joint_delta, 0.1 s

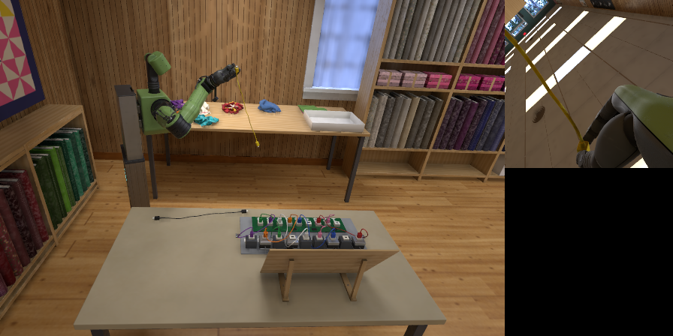R joints 41 97 135 -84 -21, 348 -497 1528, -2 -91 42, 91 15 38, 3, tips 15 33 124, 16 57 125, 7 45 63, -10 42 56. Torso joints 698. Base. Camera -227 -1822 1801, 41 78 -47, 90 -43 6

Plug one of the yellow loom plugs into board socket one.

R522473500502466497t501512497i502489496m500500500r500500501 B502500512
